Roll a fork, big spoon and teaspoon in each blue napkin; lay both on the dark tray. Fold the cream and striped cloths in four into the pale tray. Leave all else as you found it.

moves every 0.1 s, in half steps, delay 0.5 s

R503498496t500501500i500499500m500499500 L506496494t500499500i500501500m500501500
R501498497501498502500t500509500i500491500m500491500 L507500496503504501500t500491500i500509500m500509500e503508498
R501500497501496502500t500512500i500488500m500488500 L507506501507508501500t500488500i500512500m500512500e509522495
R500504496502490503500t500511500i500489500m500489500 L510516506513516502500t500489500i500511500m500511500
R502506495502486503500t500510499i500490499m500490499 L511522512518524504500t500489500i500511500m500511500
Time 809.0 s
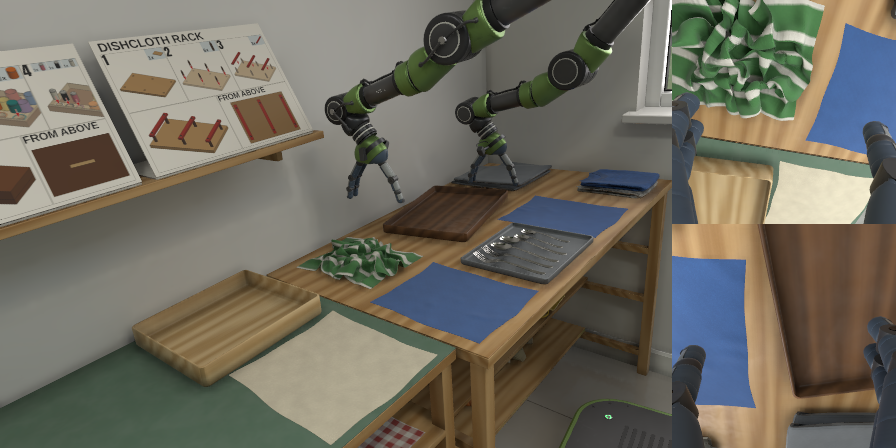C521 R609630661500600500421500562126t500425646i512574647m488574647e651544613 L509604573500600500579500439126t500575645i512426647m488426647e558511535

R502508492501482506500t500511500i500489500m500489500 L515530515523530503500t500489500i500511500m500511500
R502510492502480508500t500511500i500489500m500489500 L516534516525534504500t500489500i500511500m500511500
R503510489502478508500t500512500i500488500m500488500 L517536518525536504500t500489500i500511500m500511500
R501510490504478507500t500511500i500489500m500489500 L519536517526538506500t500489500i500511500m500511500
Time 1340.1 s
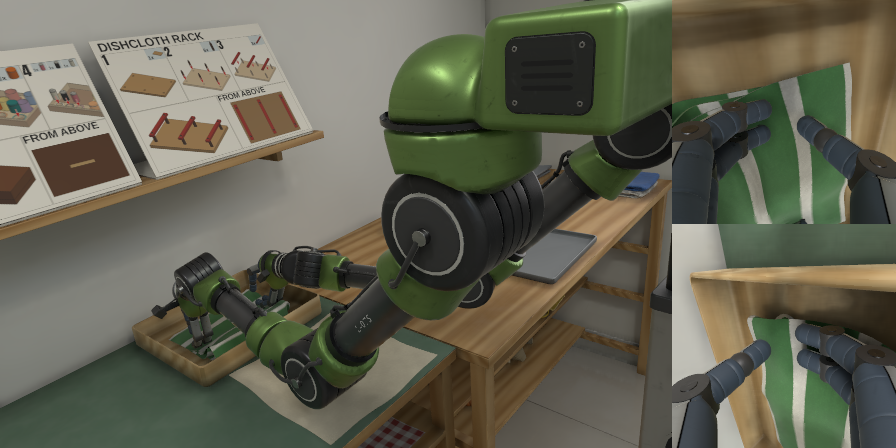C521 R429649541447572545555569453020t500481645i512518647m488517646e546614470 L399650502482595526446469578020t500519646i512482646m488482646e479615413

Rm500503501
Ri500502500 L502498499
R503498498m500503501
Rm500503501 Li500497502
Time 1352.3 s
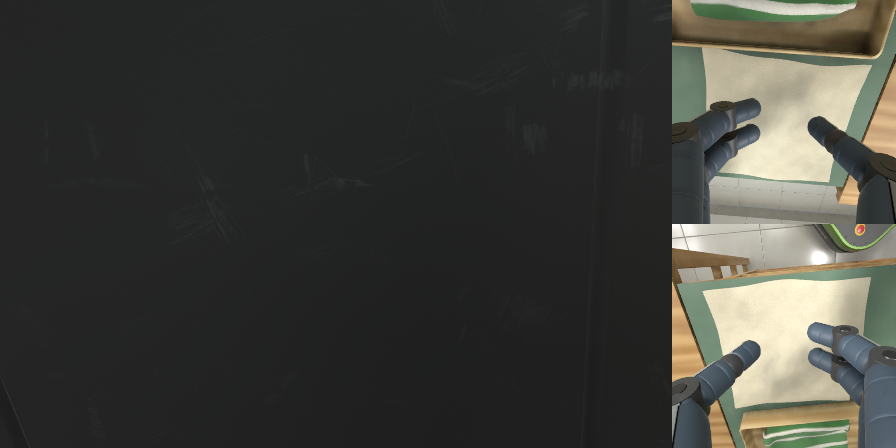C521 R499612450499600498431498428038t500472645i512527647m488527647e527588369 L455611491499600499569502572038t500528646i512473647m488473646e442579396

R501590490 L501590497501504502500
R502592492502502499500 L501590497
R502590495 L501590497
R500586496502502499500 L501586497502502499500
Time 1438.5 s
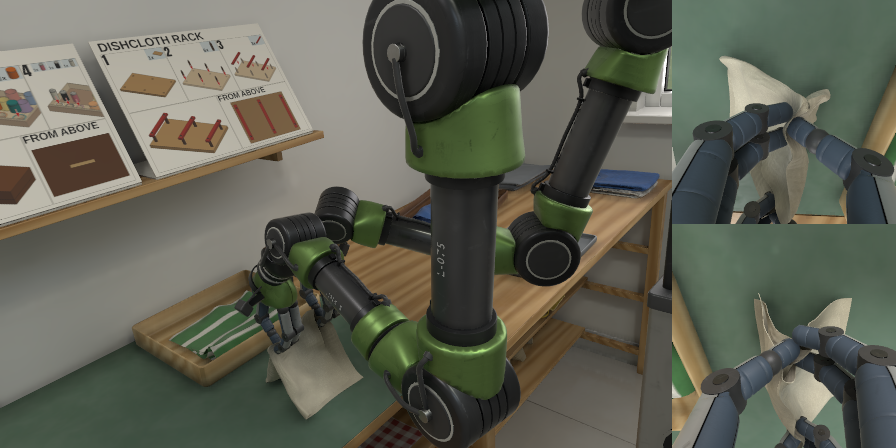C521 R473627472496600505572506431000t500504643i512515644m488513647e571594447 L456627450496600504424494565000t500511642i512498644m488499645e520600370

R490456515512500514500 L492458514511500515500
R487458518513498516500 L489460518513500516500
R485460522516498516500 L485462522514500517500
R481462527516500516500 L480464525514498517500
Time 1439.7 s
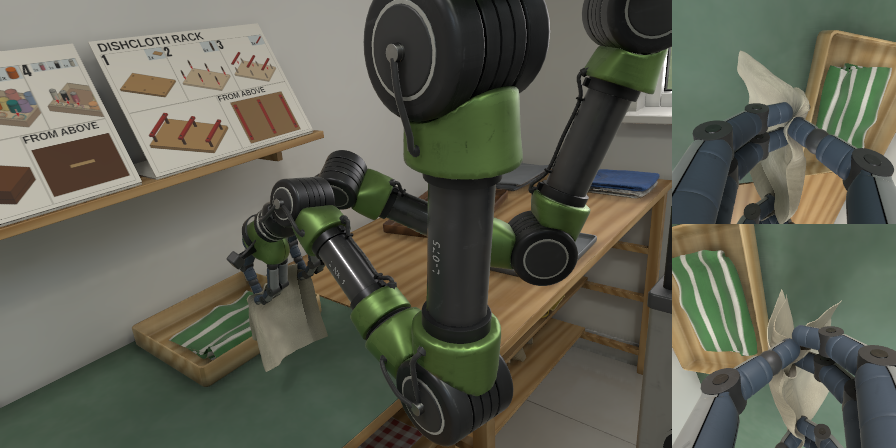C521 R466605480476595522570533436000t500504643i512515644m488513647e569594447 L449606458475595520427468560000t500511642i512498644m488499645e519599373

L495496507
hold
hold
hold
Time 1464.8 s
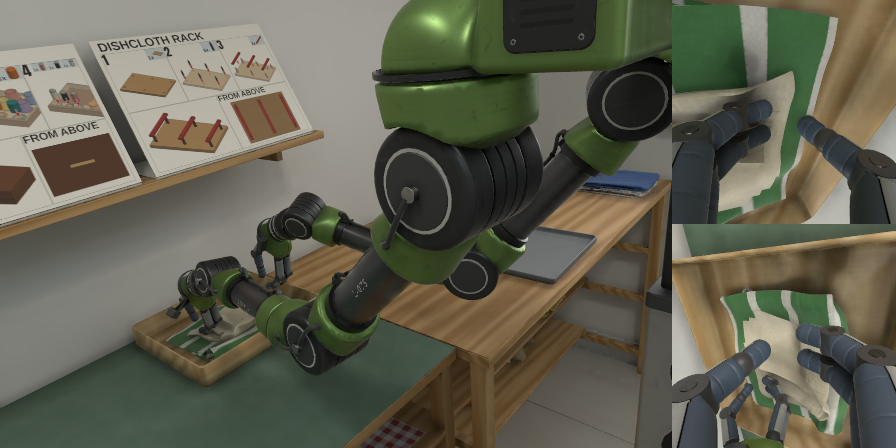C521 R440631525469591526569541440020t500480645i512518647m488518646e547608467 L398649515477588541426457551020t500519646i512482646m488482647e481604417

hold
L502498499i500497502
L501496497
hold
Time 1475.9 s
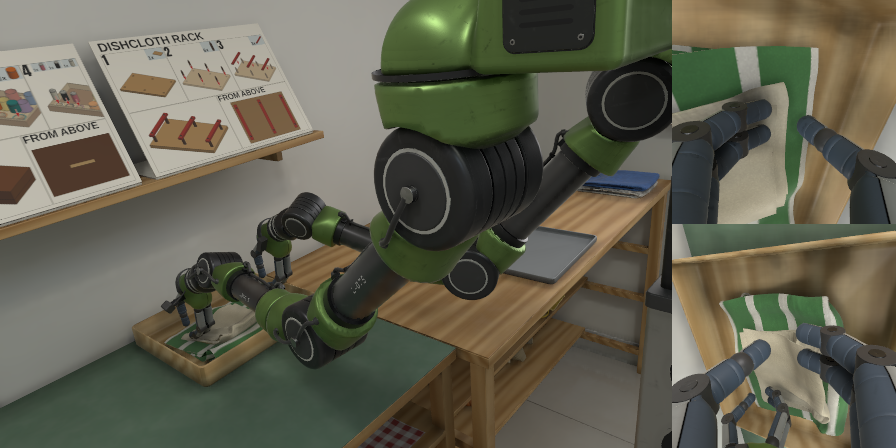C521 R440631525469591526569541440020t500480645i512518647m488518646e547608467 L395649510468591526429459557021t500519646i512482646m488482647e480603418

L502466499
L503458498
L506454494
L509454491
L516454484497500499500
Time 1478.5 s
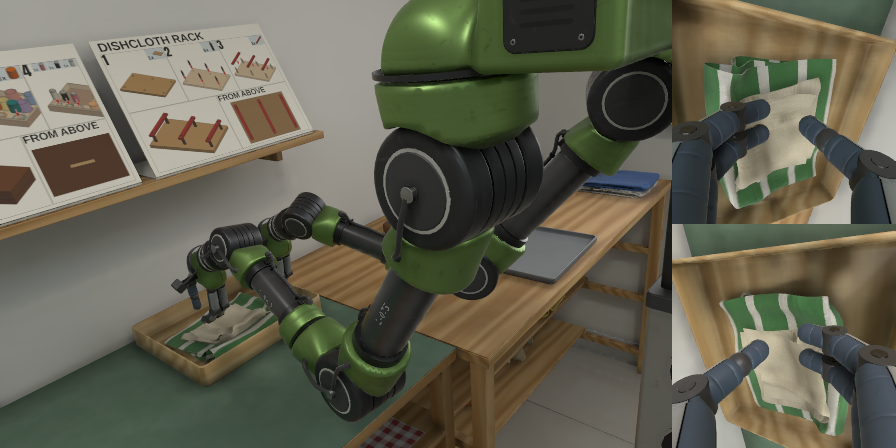C521 R440631525469591526569541439028t500477646i512522647m488522647e547608467 L410629492468591526429459557028t500523646i512478647m488479647e492616405

R523472480t500484499m500516499 L523476480i500485500m500483500
R525474479 L523476480t500509500i500491500
R525476479i500502500 L525476479m500498500
R525476479 L525478479
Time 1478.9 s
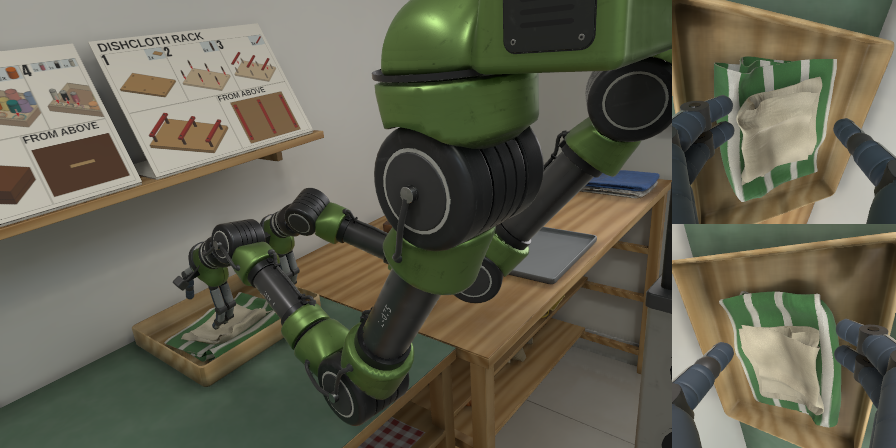C521 R443628523469591526568541440092t500445646i512554648m488554647e548610466 L412627490468591526429459557091t500554646i512447647m488447647e493617404

R525476479 L525480479
R525478479 L525480479
R525480479 L525480479497500499500
R527482478499500498500 L525480479
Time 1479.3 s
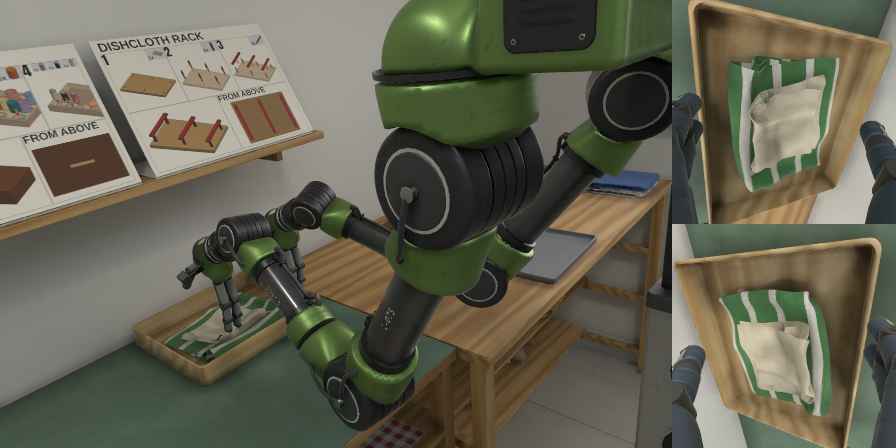C521 R446624520469591526568541440126t500425645i512574646m488574646e550611465 L416623487468591526429459557126t500574646i512426647m488425647e494618402

R525480479 L526482476
R527480478 L526484476499500498500
R527482478499500498500 L526482476
R529482477 L527482478499500498500
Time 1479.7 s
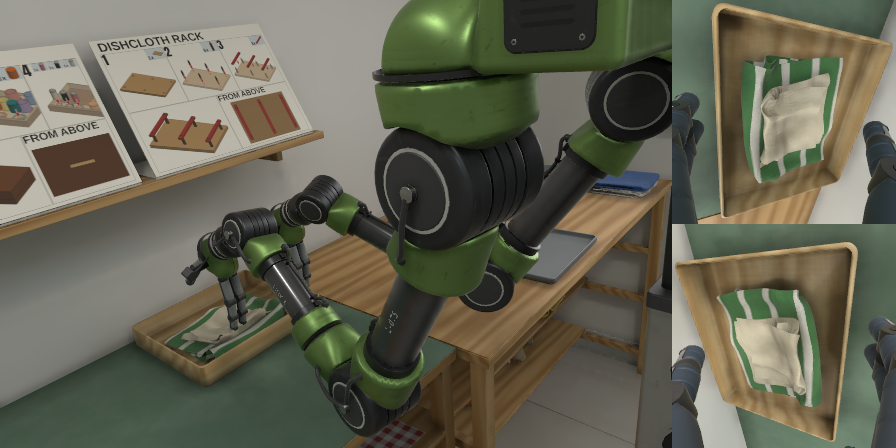C521 R450620517469591526569541440126t500425645i512574647m488574646e552613463 L420620484468591526429459557126t500575646i512426647m488426647e496620401

R527482478499500498500 L527482478
R526482476 L527482478498500497500
R526482476498500497500 L529484477
R528484475 L529484477
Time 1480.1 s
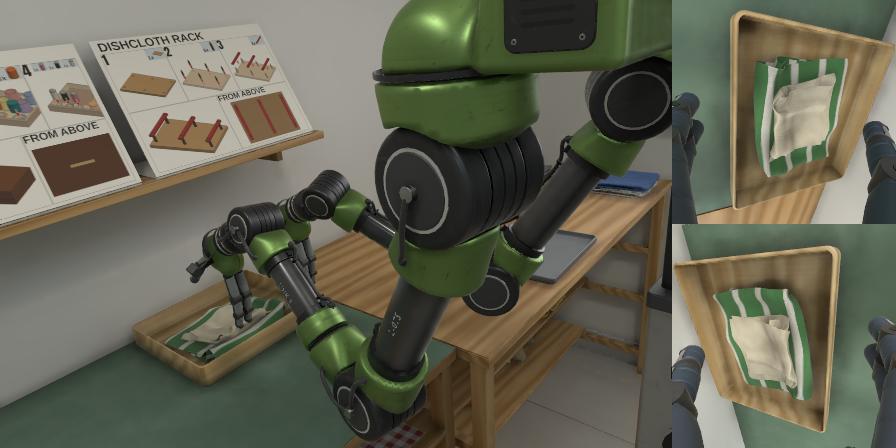C521 R454617513469592526569540439126t500425645i512574647m488574646e554615462 L424617480469592525429460558126t500575646i512426647m488426647e498621399

R529484477 L529484477497502499500
R529484477497500499500 L528484475
R529484477 L528484475497500499500
R528484475497500499500 L529484474499500498500
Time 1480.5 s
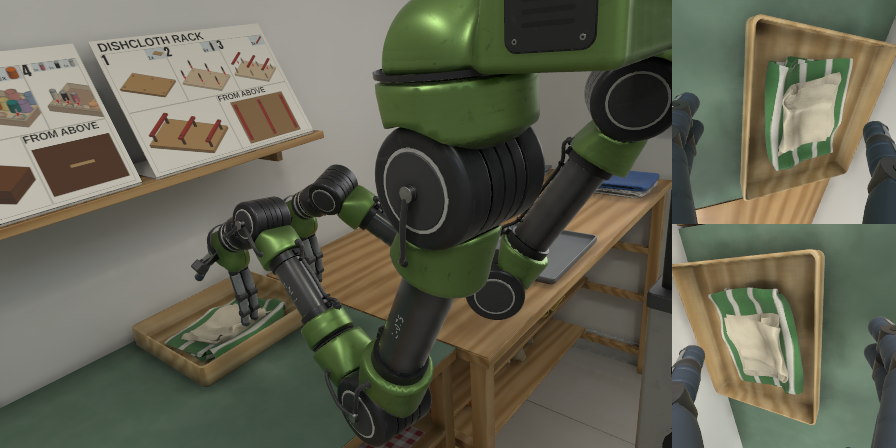C521 R458615510470592526569539439126t500425645i512574647m488574646e556616460 L428615477470592524428461558126t500575646i512426647m488426647e499621398

R529486474499500498500 L528486475499500498500
R529486474 L529486474499500498500
R529488474498500497500 L528486475499500498500
R529486474 L529486474
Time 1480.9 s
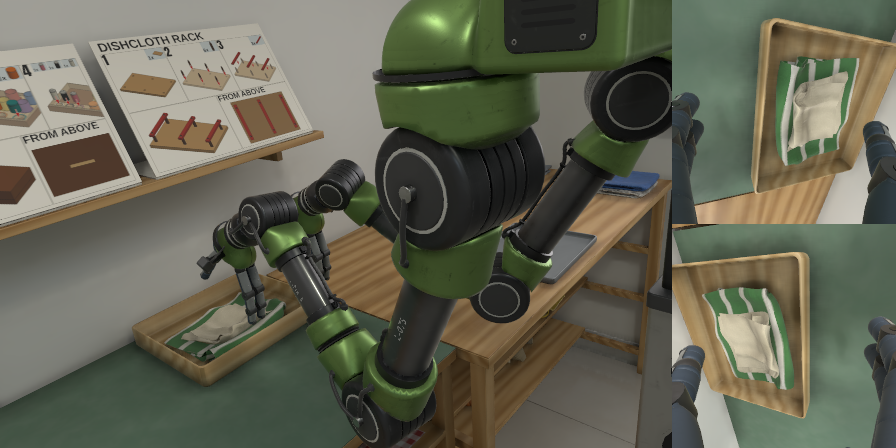C521 R462612506471593525570538439126t500425645i512574647m488574646e557617459 L432612473471593524428463559126t500575646i512426647m488426647e500622397

R529488474 L529486474499500498500
R529488474499500498500 L531488474496500497500
R531490474 L531488474
R530490476499500498500 L530488476
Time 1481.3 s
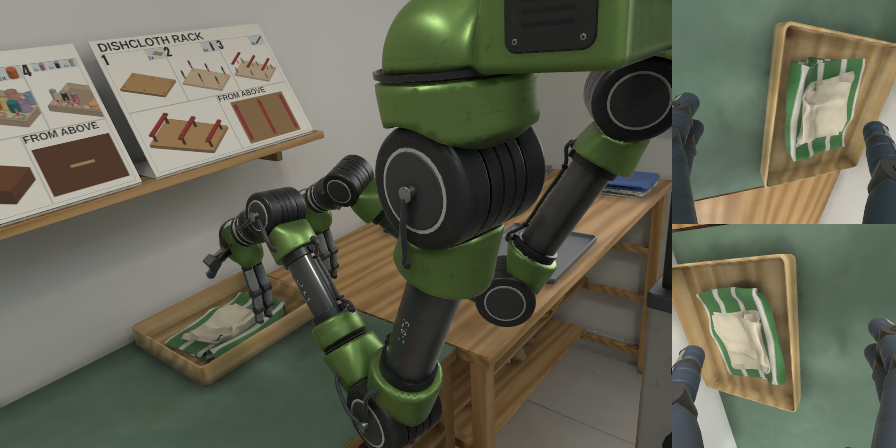C521 R467610502472593524570537439126t500425645i512574647m488574646e559618458 L436610469472593523428463559126t500575646i512426647m488426647e502623395

R529492477 L527490478499500498500
R523494480499500498500 L524492482
R518496483 L519494485499500498500
R513496490
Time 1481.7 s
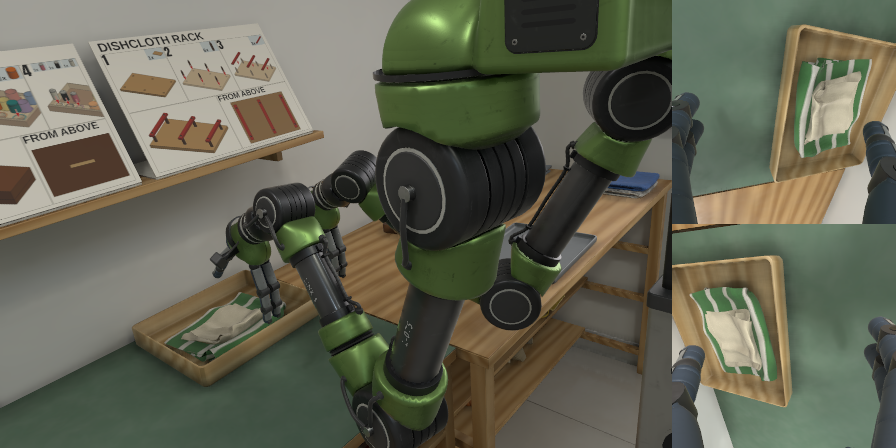C521 R471608498473593523570536438126t500425645i512574647m488574646e561619456 L441609465473594522428465559126t500575646i512426647m488426647e504624393

hold
L503498498
hold
hold
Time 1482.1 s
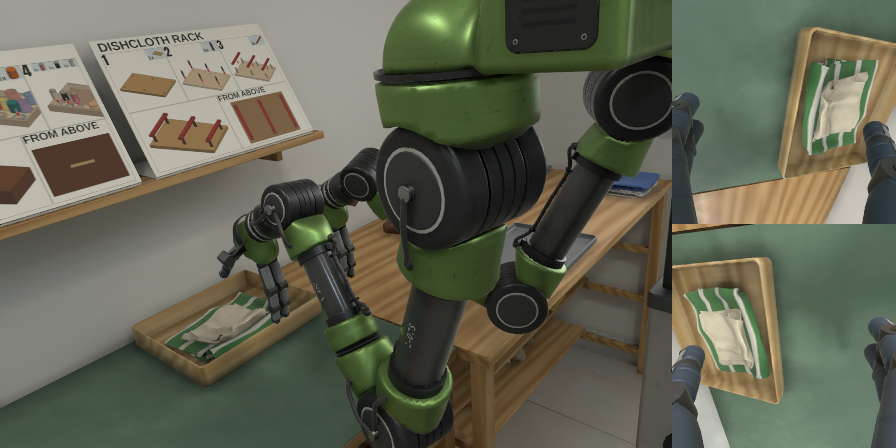C521 R475607495474594523571535438126t500425645i512574647m488574646e563620455 L445607462473594522427466560126t500575646i512426647m488426647e505625392

hold
hold
hold
hold
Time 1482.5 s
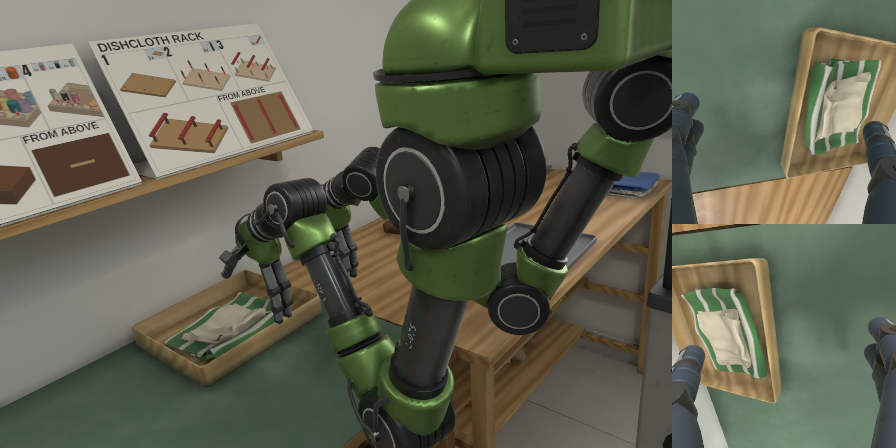C521 R476607494474594523571534438126t500425645i512574647m488574646e563621454 L446607461474594521427466560126t500575646i512426647m488426647e506625392

hold
hold
hold
hold
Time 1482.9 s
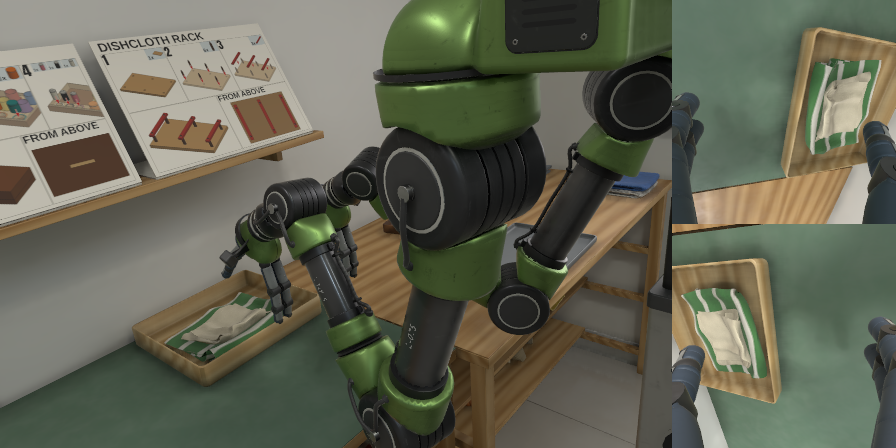C521 R476607494474594523571534438126t500425645i512574647m488574646e563621454 L446607461474594521427466560126t500575646i512426647m488426647e506625392

hold
hold
hold
hold
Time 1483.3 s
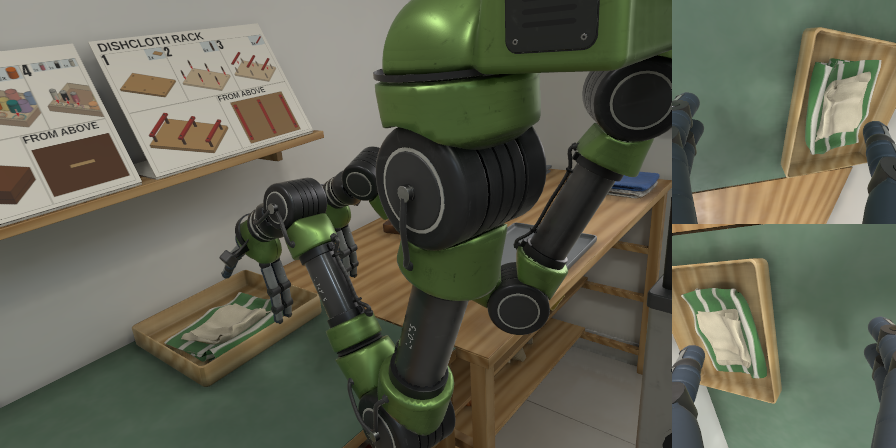C521 R476607494474594523571534438126t500425645i512574647m488574646e563621454 L446607461474594521427466560126t500575646i512426647m488426647e506625392

done
